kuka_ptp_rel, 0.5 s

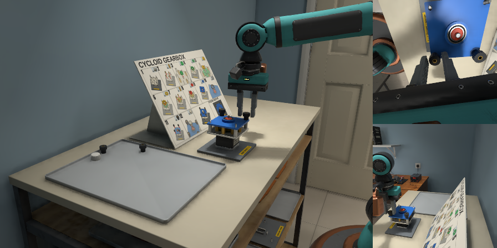R joints -32 -11 110 0 81 104, 470 257 117, -1 0 -100, 95 31 -1, 28. Base. Camera -6 1088 399, 62 -72 -32, -76 -65 0

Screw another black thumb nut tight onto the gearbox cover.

PTP_REL {A1 0.04, A2 0.02, A3 -0.16, A4 -0.10, A5 0.15, A6 -57.74}
